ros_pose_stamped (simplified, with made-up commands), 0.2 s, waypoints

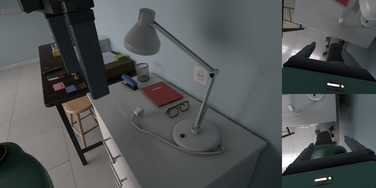R 352 -145 399, 0 0 -100, 0 -100 0, 110. L 458 212 364, -1 0 -100, 0 -100 0, 96. Base. Camera 289 -412 508, 45 73 -52, 80 -58 -12
right_pose: {position: {x: 0.3517, y: -0.1446, z: 0.3992}, orientation: {x: 1.000, y: 0.000, z: -0.001, w: 0.000}}
right_gripper: {position: 0.1100}
left_pose: {position: {x: 0.4582, y: 0.2123, z: 0.3644}, orientation: {x: 1.000, y: 0.000, z: -0.003, w: 0.000}}
left_gripper: {position: 0.0961}
base: {forward: 0.0000, left: 0.0000, turn_left: 0.000}

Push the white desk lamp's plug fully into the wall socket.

right_pose: {position: {x: 0.3525, y: -0.1447, z: 0.3989}, orientation: {x: 1.000, y: 0.000, z: -0.001, w: 0.000}}
left_pose: {position: {x: 0.4763, y: 0.1980, z: 0.3219}, orientation: {x: 1.000, y: 0.000, z: 0.006, w: -0.002}}
left_gripper: {position: 0.0681}
base: {forward: 0.0001, left: 0.0000, turn_left: 0.000}
